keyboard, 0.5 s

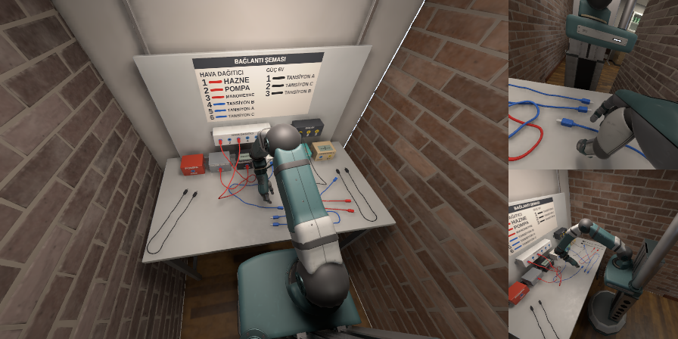R 86 753 447, 42 90 -11, -26 0 -97, 25, tips 16 19 124, 15 74 125, 6 44 74. Base. Head -7 50. Camera 811, 0 77 64, 100 0 0

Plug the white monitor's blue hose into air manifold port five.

> d19 f8 s14 k1 e5 l3 x1
